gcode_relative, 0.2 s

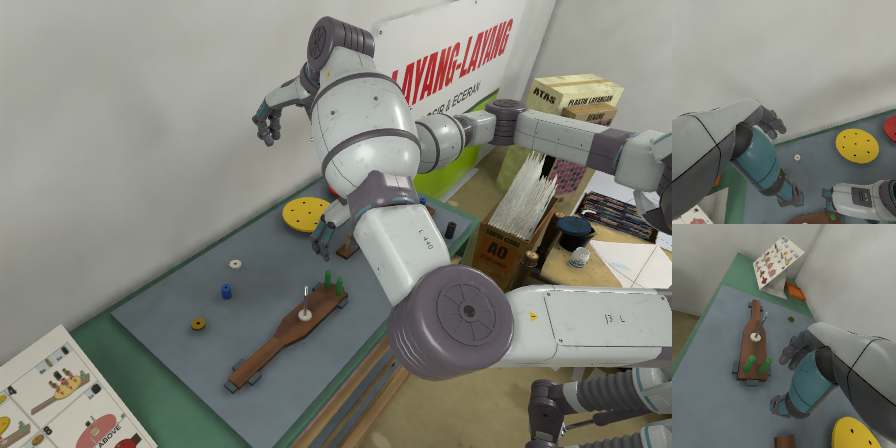R 769 33 938, -1 8 -100, 63 77 5, 60, tips 21 18 153, 34 98 154, 9 98 154. L 859 103 1252, -4 -15 -99, -100 7 3, 102, tips 21 4 153, 34 -118 155, 9 -118 154. Base. Camera 499 808 1677, 27 -73 -63, -92 -39 7

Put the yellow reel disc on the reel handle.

T1 G91 G1 X16.3 Y-28.1 Z0.3 A1.5 B1.0 C-8.2 S79.7
T1 M100 (thumb) -0.1 -7.4 0.0
T1 M100 (index) 0.0 6.9 0.0
T1 M100 (middle) 0.0 6.8 0.1
T2 G91 G1 X25.0 Y-39.9 Z2.0 A-2.1 B0.4 C-0.9 S97.1
T2 M100 (thumb) 0.8 -2.0 -0.2
T2 M100 (index) 0.0 -0.7 -1.0
T2 M100 (middle) 0.9 -0.1 0.0
